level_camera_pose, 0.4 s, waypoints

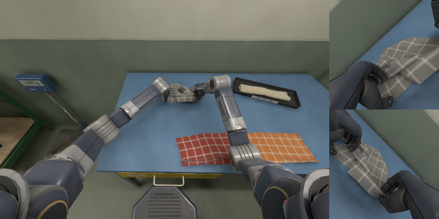R 198 557 519, 0 100 0, -19 0 98, 0, tips 16 43 122, 21 57 125, 4 55 125, -13 51 122, -27 54 109. L 12 586 559, 1 100 7, -13 7 -99, 39, tips 15 -18 124, 21 -72 125, 4 -72 125, -13 -72 122, -28 -75 109. Base. Head 0 52. Camera 1463, 0 79 61, 100 0 0
R549639380500600500481500598000t500500500i500500500m500500500r500500500l500500500 L503647390501600507487507401039t500500500i500500500m500500500r500500500l500500500 B500500500 E500500

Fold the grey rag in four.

Rt501509496i500492497m500498499 L503647390501600505487506401050t500506501i500496500m500496500r500498500l500498500
